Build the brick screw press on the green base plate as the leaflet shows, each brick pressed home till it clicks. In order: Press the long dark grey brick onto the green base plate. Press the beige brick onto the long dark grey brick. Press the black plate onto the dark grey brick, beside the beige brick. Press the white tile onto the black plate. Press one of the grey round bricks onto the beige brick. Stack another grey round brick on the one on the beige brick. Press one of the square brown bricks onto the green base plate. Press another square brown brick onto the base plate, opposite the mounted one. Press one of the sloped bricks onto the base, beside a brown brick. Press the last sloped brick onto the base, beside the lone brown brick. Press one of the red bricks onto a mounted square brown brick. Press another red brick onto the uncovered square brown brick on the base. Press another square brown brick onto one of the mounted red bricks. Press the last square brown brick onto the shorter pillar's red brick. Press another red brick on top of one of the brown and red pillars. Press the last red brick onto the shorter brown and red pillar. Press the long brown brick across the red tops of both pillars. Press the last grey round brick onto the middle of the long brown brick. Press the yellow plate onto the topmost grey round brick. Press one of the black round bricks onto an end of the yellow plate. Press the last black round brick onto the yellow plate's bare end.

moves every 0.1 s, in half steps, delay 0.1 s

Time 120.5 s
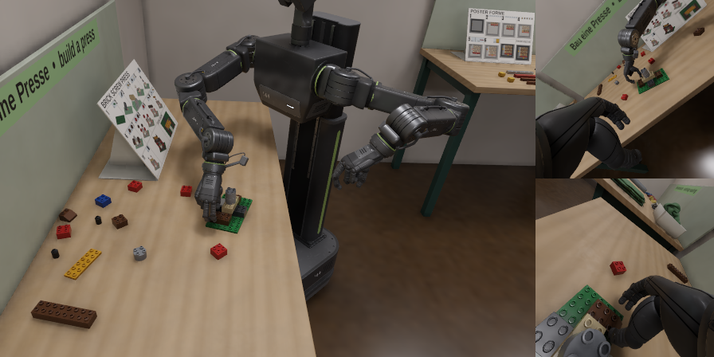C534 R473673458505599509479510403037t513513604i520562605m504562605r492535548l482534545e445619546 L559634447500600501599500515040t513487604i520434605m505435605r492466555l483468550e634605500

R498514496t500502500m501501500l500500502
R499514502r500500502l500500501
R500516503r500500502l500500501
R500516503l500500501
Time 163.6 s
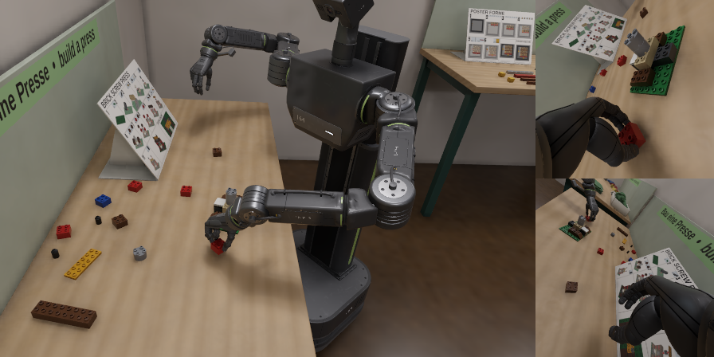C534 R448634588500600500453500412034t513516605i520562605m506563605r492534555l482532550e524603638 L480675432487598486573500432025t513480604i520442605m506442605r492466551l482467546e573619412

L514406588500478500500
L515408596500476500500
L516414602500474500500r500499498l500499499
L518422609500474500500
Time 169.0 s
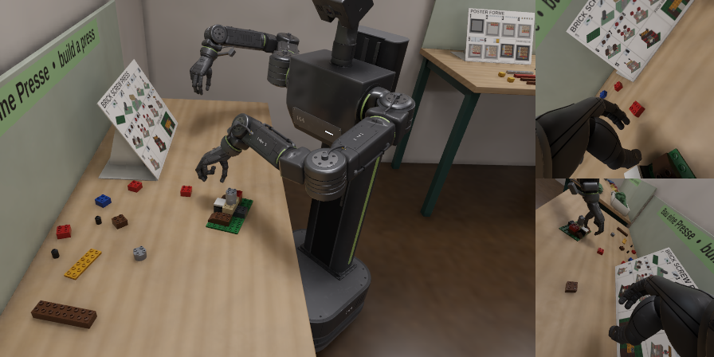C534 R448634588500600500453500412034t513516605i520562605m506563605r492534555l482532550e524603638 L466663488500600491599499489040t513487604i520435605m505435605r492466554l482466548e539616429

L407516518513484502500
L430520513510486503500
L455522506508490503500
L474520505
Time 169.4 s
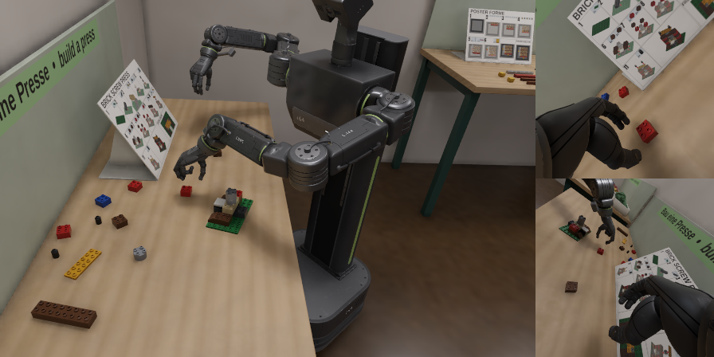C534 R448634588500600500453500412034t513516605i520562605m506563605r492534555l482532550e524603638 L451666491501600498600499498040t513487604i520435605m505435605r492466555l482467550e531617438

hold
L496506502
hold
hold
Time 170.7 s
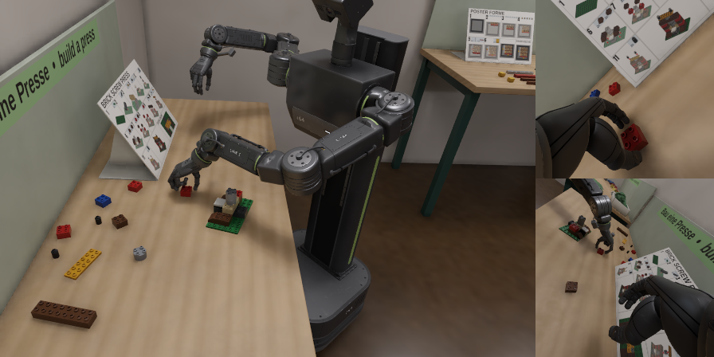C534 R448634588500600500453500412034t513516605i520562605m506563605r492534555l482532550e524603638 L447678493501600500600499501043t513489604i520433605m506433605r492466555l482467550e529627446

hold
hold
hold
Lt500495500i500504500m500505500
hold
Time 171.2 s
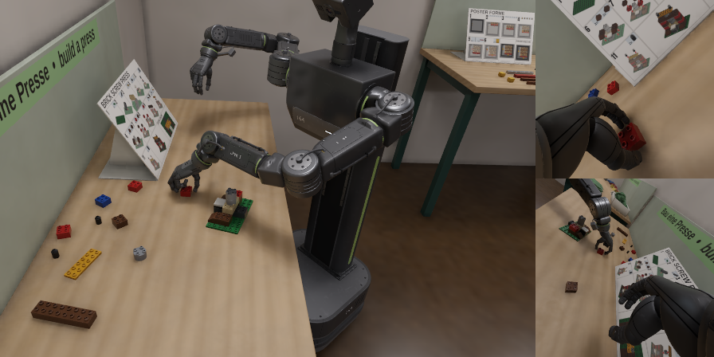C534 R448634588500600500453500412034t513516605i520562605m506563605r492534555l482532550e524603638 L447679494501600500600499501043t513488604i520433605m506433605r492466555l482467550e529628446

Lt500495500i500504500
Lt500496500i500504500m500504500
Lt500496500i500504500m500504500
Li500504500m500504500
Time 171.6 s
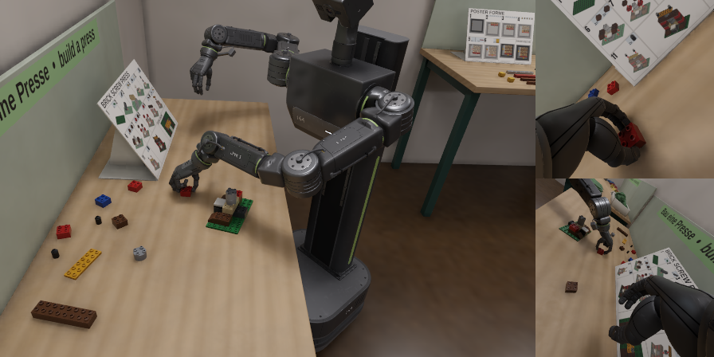C534 R448634588500600500453500412034t513516605i520562605m506563605r492534555l482532550e524603638 L447679494501600500600499501031t513483604i520439605m505439605r492466555l482467550e529628446

Lt500501500i500504500m500499500
Lt500495499i500501500m500502499
Lt502480495i499507498m499509497r500500498l500499499
Lt503468489i499513496m499515495l500500498
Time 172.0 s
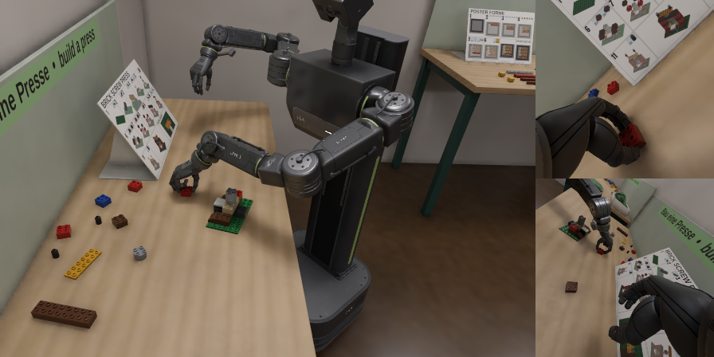C534 R448634588500600500453500412034t513516605i520562605m506563605r492534555l482532550e524603638 L447679494501600500600499501029t513482604i520441605m505440605r492466555l482467550e529628446

L503494500t503467487i498516495m499516494r500500497
L503486500t503467486i498518494m500517493l501500498
L506474492502502501500r500500498l501499498
L511460476502504501500r500500498
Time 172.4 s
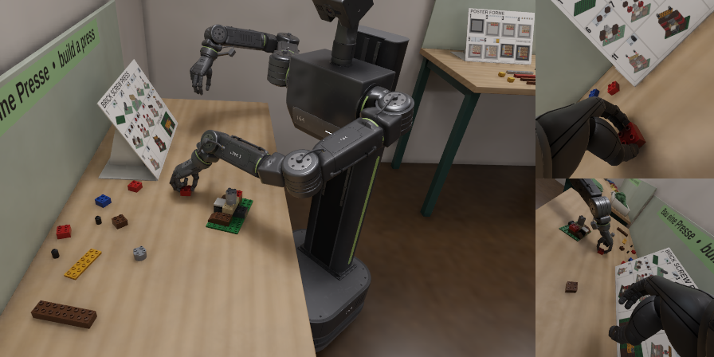C534 R448634588500600500453500412034t513516605i520562605m506563605r492534555l482532550e524603638 L447678494501600500600499501026t513479604i519441605m506441605r492466552l483467547e529628446

L514450448500508500500r500500498l500500498
L516446415500512500500
L524452391500514500500i498517495r500500498l500500498
L535456376500514500500
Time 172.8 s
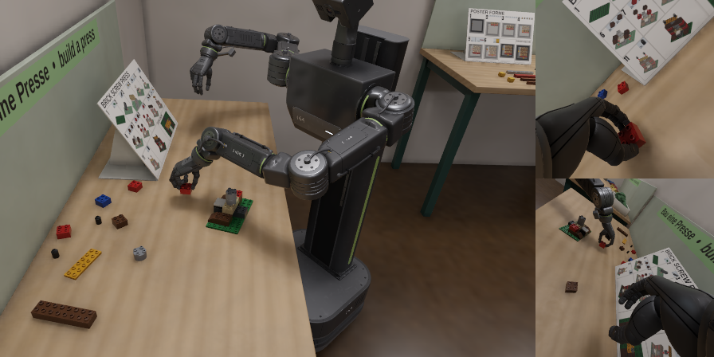C534 R448634588500600500453500412034t513516605i520562605m506563605r492534555l482532550e524603638 L449671484500600500600500496026t513479604i519441605m506441605r492466550l482467545e532624440

L558466383500516500500e575474416
L583474400500516500500r499499499l500499499e591478416
L606486425500516500500e602486421
L622496447500516500500e610494430
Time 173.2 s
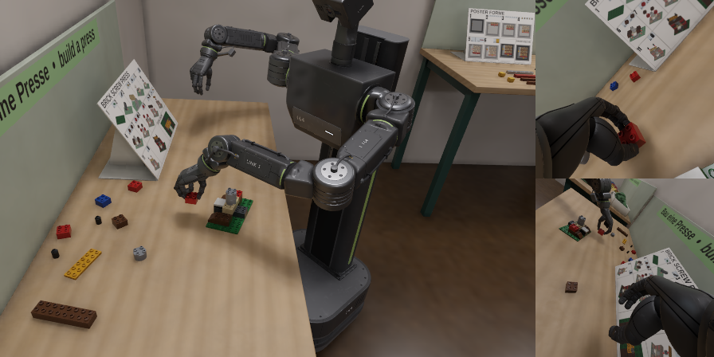C534 R448634588500600500453500412034t513516605i520562605m506563605r492534555l482532550e524603638 L458666466500600500599500487026t513479604i519441605m506441605r492466548l482466544e544620426

L618508466500514500500
L601518478501512498500r500499499l500499499
L575522486501510498500
L547522490
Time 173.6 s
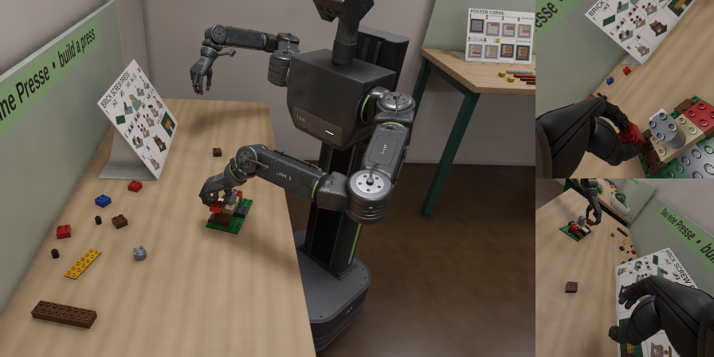C534 R448634588500600500453500412034t513516605i520562605m506563605r492534555l482532550e524603638 L476667460499600500598501480026t513479604i519441605m506441605r491465547l482465543e562620416

L528518493500504497500
hold
hold
hold
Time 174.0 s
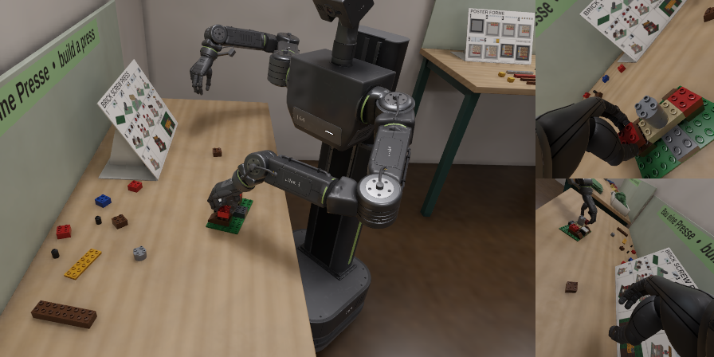C534 R448634588500600500453500412034t513516605i520562605m506563605r492534555l482532550e524603638 L480669459500600500597500477026t513479604i519441605m506441605r491464547l482465543e567621414

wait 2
L503502502
L504506505
L505508506500502500500
L504508505
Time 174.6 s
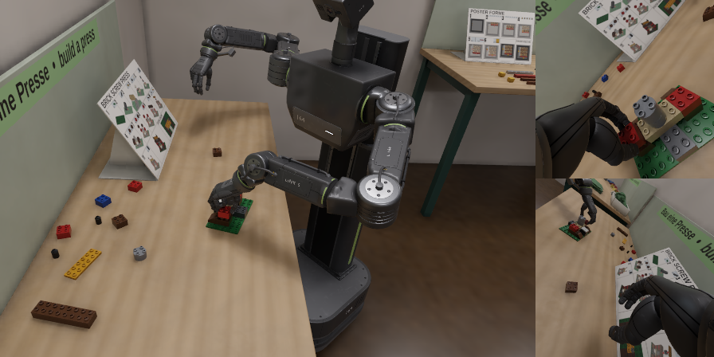C534 R448634588500600500453500412034t513516605i520562605m506563605r492534555l482532550e524603638 L481670459500600500597500477026t513479604i519441605m506441605r491464547l482465543e567622414

L504506505
L503506502
L502506501
L503508500
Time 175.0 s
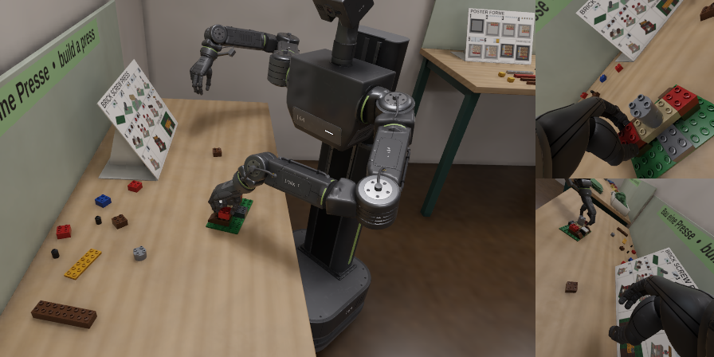C534 R448634588500600500453500412034t513516605i520562605m506563605r492534555l482532550e524603638 L481672460500600500597500476026t513479604i519441605m506441605r491464547l482465543e567622414

L503510500
L503512500
L503516500
L503522500
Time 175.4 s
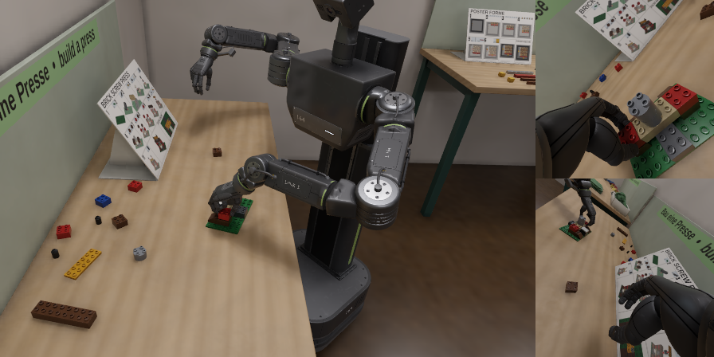C534 R448634588500600500453500412034t513516605i520562605m506563605r492534555l482532550e524603638 L481673460500600500597500476025t513479604i519441605m506441605r491464547l482465543e567623415

L503520500
hold
hold
R507502480500492500500t500497500i500503500m500502500 L503506500501500498500t503475491i499513497m498513496
R515508464500482500500t500495500i500505500m500505500 L503500500t501491498i500504499m499505499
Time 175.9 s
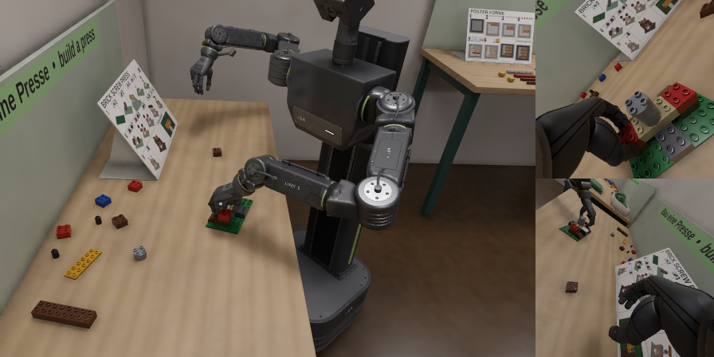C534 R449634588500600500453500412034t513516605i520562605m506563605r492534555l482532550e524603638 L481673460500600500597500476025t512479604i519441605m506441604r491464547l482465543e567624415

R525526444500468500500m500504500 L503498500t500501500i500499500m501500500
R530546433500460500500 Lt500501500i500499500m501499500
R533564430500456500500 L503500500t500501500i500498500m501498500
R534574431500454500500 Lt500501500i500498500m500498500
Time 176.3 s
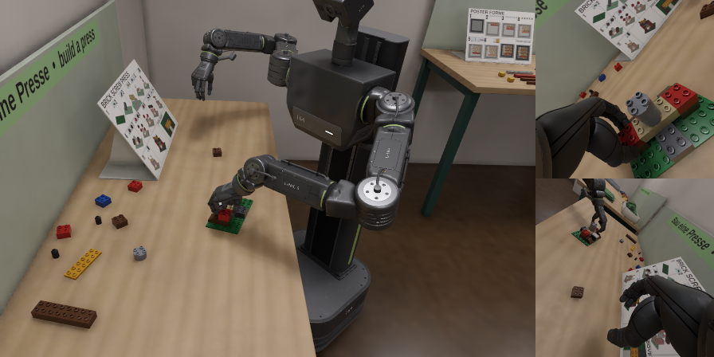C534 R451638581500600500466500406043t512511605i520567605m506567605r492534555l482532550e521604638 L481673460500600501597500476029t512482604i519440605m506440605r491464547l482465543e567624415

R533578432500454500500e456520499 L503492500t500506500i500494500m500495500r500500501l500501501
R532582434500454500500 L506482499m500494500r500502503
R530582437499454502500 L516464492i500498500m499497500r500501505l500502504
R530582440499454502500 L533450482t501501500m499500500r500501503l500501503
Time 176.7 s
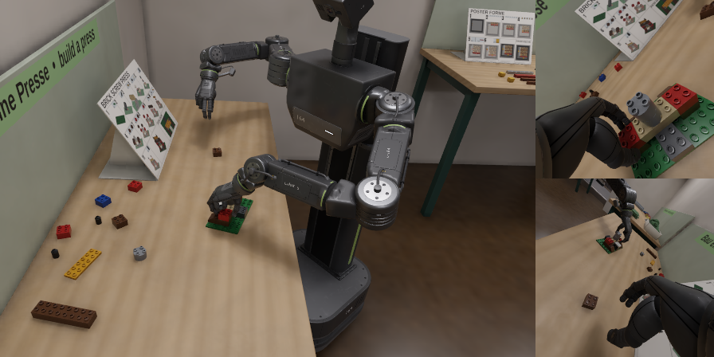C534 R456651569500600500491500400044t512511605i520567605m506568605r492534555l482532550e514606638 L481672460500600501597500476039t512486604i519435605m506435605r492465548l482465543e567623415

R527574448499460502500 L562440467r500500502l501501505
R524562458500466500500 L588438453500498500500i501500500r500500502e594456468
R517546470500474500500 L606440442l501500503e617452470
R512530481500482500500 L613442440500496500500r500500502e628452479
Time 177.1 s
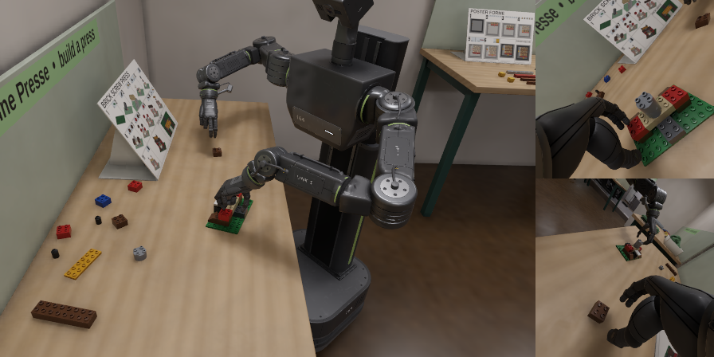C534 R460664560500600500515500401044t512511605i520567605m506568605r492534555l482532550e503607636 L489664456500600500597500477040t513487604i519435605m505435605r492466552l482467548e576618411

R507516490 L614444438500496500500r500500502l500500501e632454491
L614446438501494498500
L617448438501494498500
L618450436501492498500
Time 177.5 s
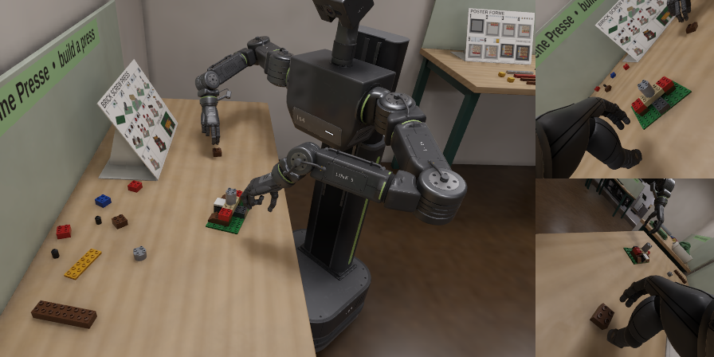C534 R462668558500600500523500403044t512511605i520567605m506568605r492534555l482532550e499608635 L507655446499600500598501479040t513487604i520435605m505435605r492466555l482467550e598611408

L618452436500492497500
L618454436500490497500
L618456436500490497500
L618456436500488500500
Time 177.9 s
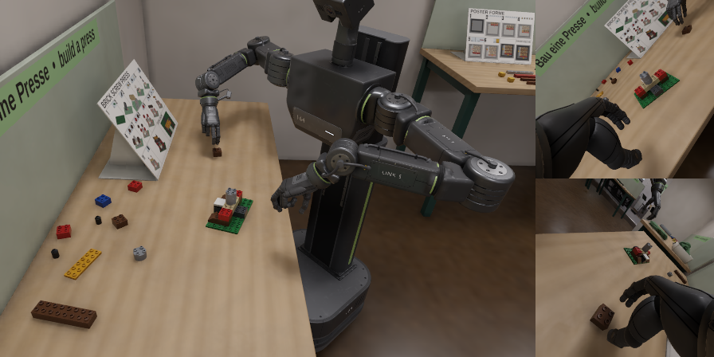C534 R462668558500600500523500403044t512511605i520567605m506568605r492534555l482532550e499608635 L526647435500600500599500484040t513487604i520435605m505435605r492466555l482467550e621604414

L618458436500486500500
L618458436500486500500
L619462434501484498500
L619464434501484498500e583488590
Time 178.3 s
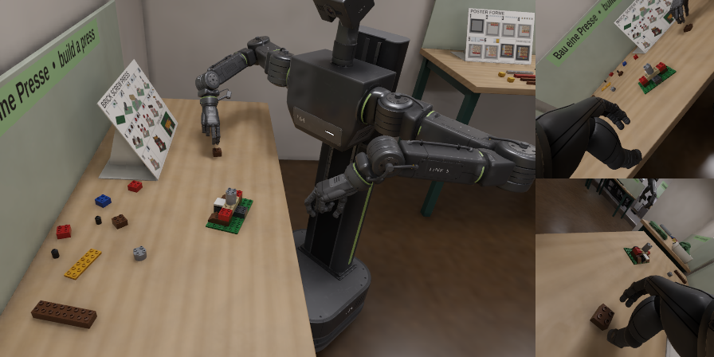C534 R462668558500600500523500403044t512511605i520567605m506568605r492534555l482532550e499608635 L545640425499600500600501491040t513487604i520435605m505435605r492466555l482467550e642599427

R500500500 L620466433501482498500e571494588
L622470434500482500500e561502586
L622476434498480499500
L618482436498480499500
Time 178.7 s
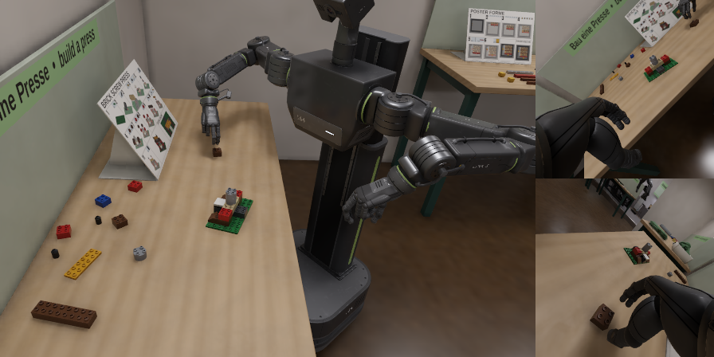C534 R462668558500600500523500403044t512511605i520567605m506568605r492534555l482532550e499608635 L564634414499600501600501500040t513487604i520435605m505435605r492466555l482467550e654598442

L604492445498482499500
L584500455501486498500
L558508469501488498500
L538510479
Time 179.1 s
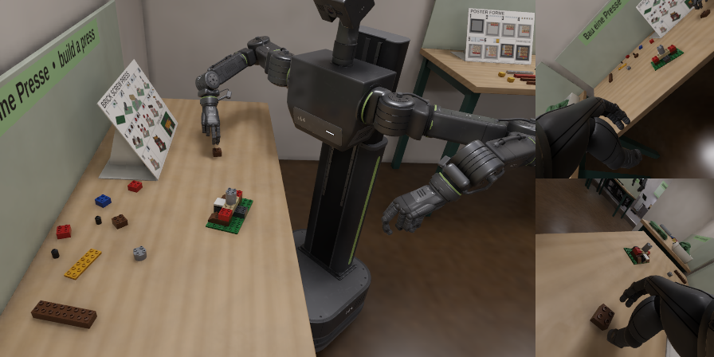C534 R462668558500600500523500403044t512511605i520567605m506568605r492534555l482532550e499608635 L581632405499600500599501511040t513487604i520435605m505435605r492466555l482467550e660598452

hold
L509504494498498499500
hold
hold
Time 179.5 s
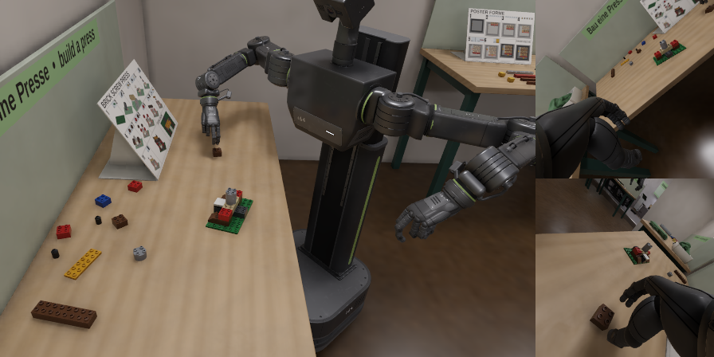C534 R462668558500600500523500403044t512511605i520567605m506568605r492534555l482532550e499608635 L586634402499600500599500514040t513487604i520435605m505435605r492466555l482467550e661598454

hold
hold
hold
L497500500
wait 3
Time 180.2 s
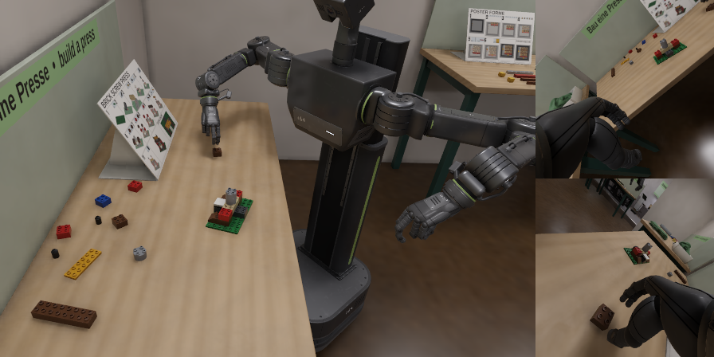C534 R462668558500600500523500403044t512511605i520567605m506568605r492534555l482532550e499608635 L586634402500600500599500514040t513487604i520435605m505435605r492466555l482467550e661598454

hold
R508520496
R515540494
R516554492
R514554495
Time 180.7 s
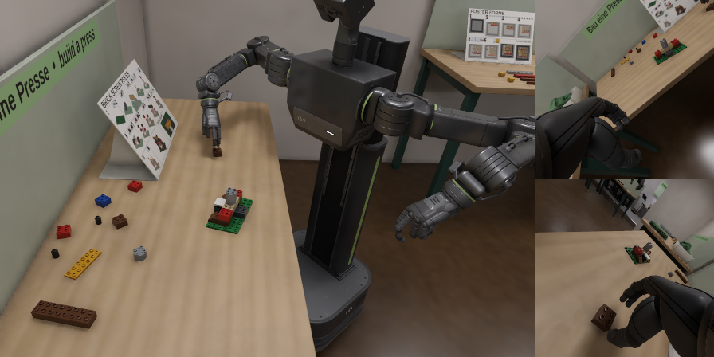C534 R463670557500600500523500403044t512511605i520567605m506568605r492534555l482532550e498607635 L586634402500600500599500514040t513487604i520435605m505435605r492466555l482467550e661598454

R508544496e490508497
R504532498
R500518500
hold
